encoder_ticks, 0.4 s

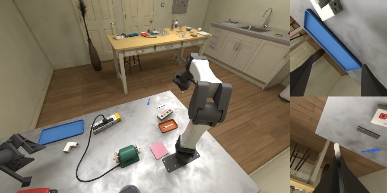R joints -32 -3 96 60 74 -68, 360 -482 184, 51 0 -86, -55 77 -32, 8. L joints -33 -24 136 39 53 1, 306 334 105, 65 -30 -69, -19 82 -54, 75. Camera -83 -33 652, 68 -29 -67, -39 -92 0
1681,2014,3143,2734,2895,1272,8,1678,1777,3597,2488,2647,2061,75

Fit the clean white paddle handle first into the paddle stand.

1577,1867,3403,2514,2683,1528,0,1678,1777,3597,2488,2647,2061,75
